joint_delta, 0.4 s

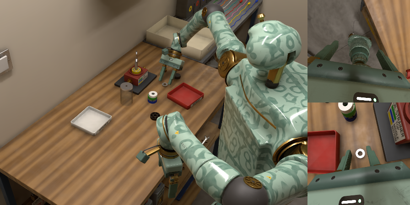R joints 27 105 -91 74 -11 66 -156, 205 -636 33, 40 42 -81, 72 -69 0, 43. L joints 123 31 -106 115 138 -94 108, 399 101 237, 0 0 -100, 0 -100 0, 110. Torso joints 334. Base. Camera 628 762 1118, -20 -74 -64, -97 22 4

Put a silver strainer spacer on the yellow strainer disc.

R501475491478508497493499 B500500500
